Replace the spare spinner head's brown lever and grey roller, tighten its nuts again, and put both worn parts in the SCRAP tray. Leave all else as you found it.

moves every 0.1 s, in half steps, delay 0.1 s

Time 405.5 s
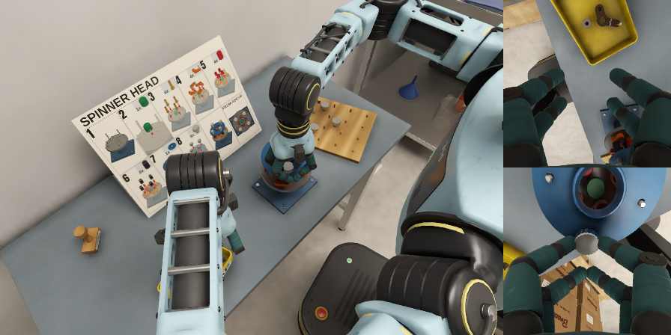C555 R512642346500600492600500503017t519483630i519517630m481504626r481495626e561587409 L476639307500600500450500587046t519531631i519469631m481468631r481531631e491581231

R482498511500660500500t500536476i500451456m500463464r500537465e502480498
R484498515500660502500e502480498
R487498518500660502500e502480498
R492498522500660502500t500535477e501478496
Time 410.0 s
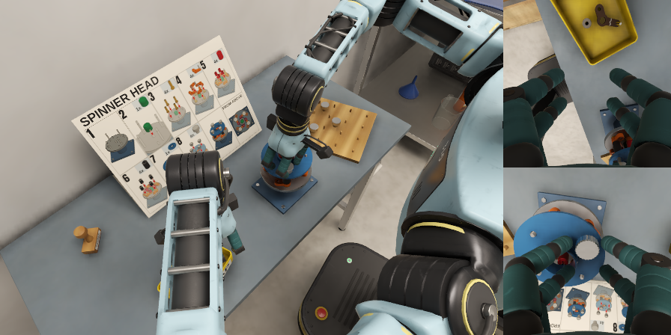C555 R510642351493600503457500410029t519477631i519522631m481522631r481478631e562580409 L476639307500600500450500587046t519531631i519469631m481468631r481531631e491581231

R502500487500332500500
R504498487500332502500
R508498486500334502500e499522504
R510500488500334502500e501520506
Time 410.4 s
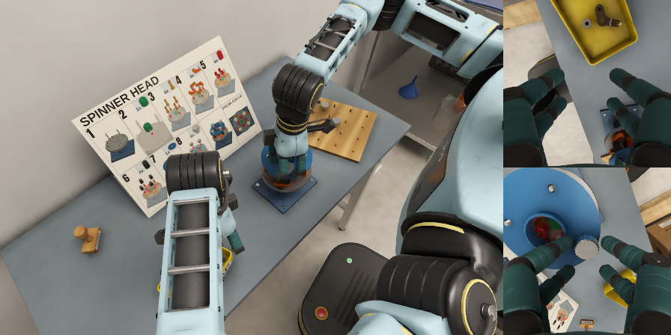C555 R510642349493600497544500410029t519477631i519522631m481522631r481478631e563584410 L476639307500600500450500587046t519531631i519469631m481468631r481531631e491581231

R513500492500334502500e498518502
R515500493500332500500e498520502
R517500493500332500500e496520499
R521502490500332500500e490518492
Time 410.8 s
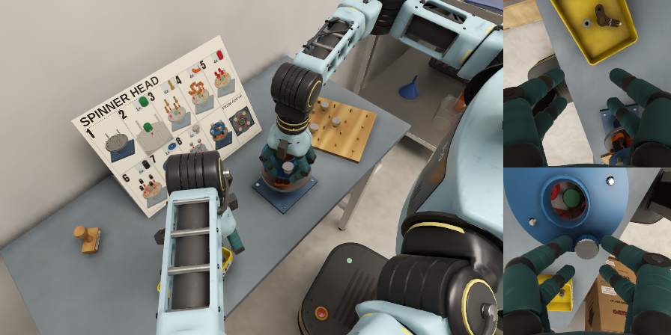C555 R512642348498600493598500478029t519477631i519522631m481522631r481478631e562586410 L476639307500600500450500587046t519531631i519469631m481468631r481531631e491581231

R523504492500332500500e493516493
R524504496500342500500e493514493
R518502501498382500500
R513500502
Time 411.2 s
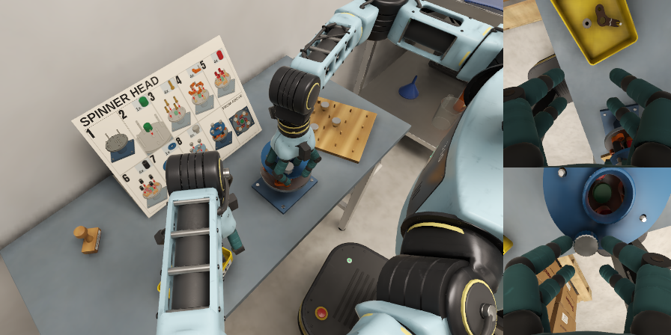C555 R515642347505600494581500558029t519477631i519522631m481522631r481478631e561589409 L476639307500600500450500587046t519531631i519469631m481468631r481531631e491581231

hold
hold
hold
hold
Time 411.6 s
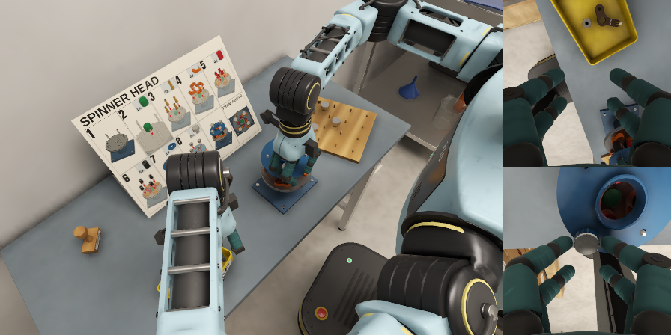C555 R516642347506600494573500568029t519477631i519522631m481522631r481478631e561589410 L476639307500600500450500587046t519531631i519469631m481468631r481531631e491581231

Rt500507500i500494500m500495500r500505500
R502498500502502500500t500506499i500494499m500494499r500507499
Rt500520492i500471488m500472488r500528488
R502498502500504500500t500500499i500501500m500496500r500504500
R502498502t500499500i500501500m500499502r500501502
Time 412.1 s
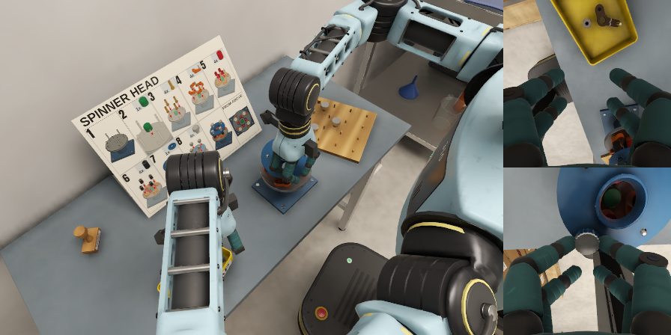C555 R515643347506600494574500567020t519482631i519518631m481507626r481493626e561589409 L476639307500600500450500587046t519531631i519469631m481468631r481531631e491581231

R502498502500504502500t500503499i500495498m500504503r500496503
R502498500500504500500t500522490i500467483m500475486r500525486
R502498500500512500500t500537477i500450460m500456461r500544461
R495498497500552500500t500542468i500447445m500455448r500545448
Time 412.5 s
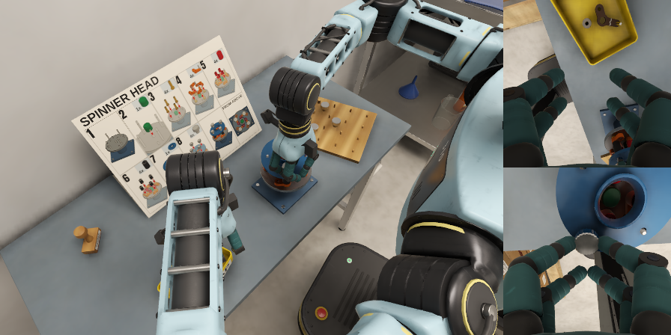C555 R515642347506600494576500565018t519483630i519517630m481505627r481495627e561589409 L476639307500600500450500587046t519531631i519469631m481468631r481531631e491581231

R489498494500598500500m500458451r500541451
R485498495500634500500r500541452e500488498
R481498497500652502500t499540470e502482500
R480498501500658502500e502482500
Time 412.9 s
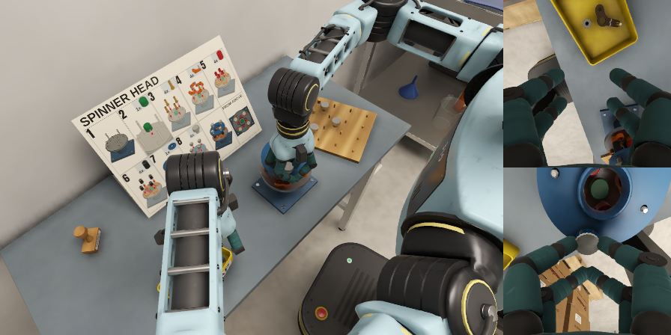C555 R513643346502600492599499512017t519484629i519517630m481504627r481496627e561588409 L476639307500600500450500587046t519531631i519469631m481468631r481531631e491581231

R479498506500662502500e502478498
R482498511500662500500
R484498515500662500500
R487498518500662500500
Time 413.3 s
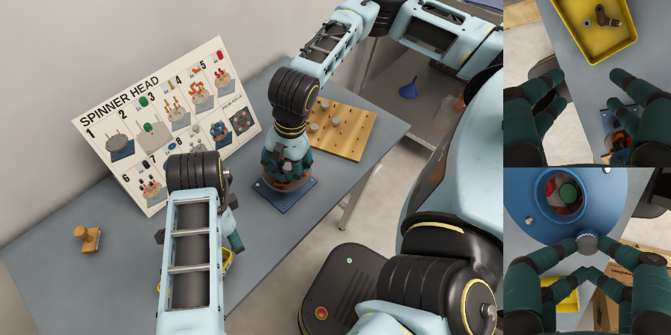C555 R509643347495600494574499433017t517484629i519517630m481504627r481496627e561585409 L476639307500600500450500587046t519531631i519469631m481468631r481531631e491581231

R492498522500662502500e501476496
R496498523500664502500
R502498524502664502500
R506498523502662500500
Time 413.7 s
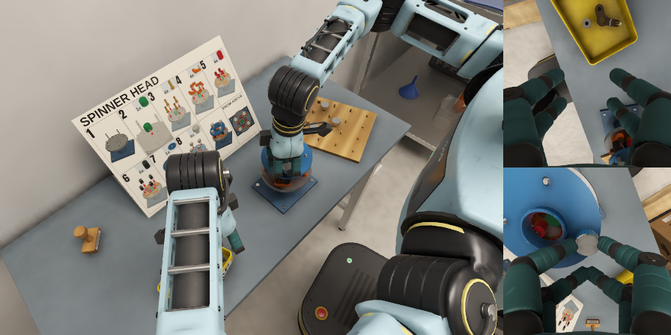C555 R508643351492600500496500400017t517484629i519517630m481504627r481496627e562582409 L476639307500600500450500587046t519531631i519469631m481468631r481531631e491581231

R512498522502662500500e501480496
R516498522500662500500e501478494
R519498517500662500500e503476495
R523498514500662500500
